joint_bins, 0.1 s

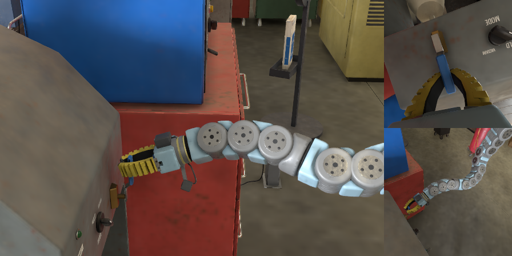R joints 28 5 -24 21 -6 -13 -39, 849 -3 942, 95 4 -31, -2 100 6, 11. Torso joints 272. Base. Camera 638 969 1533, 5 -89 -45, -100 -5 0

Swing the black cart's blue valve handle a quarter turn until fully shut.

135 128 127 127 137 126 131 12 128 128 128 128
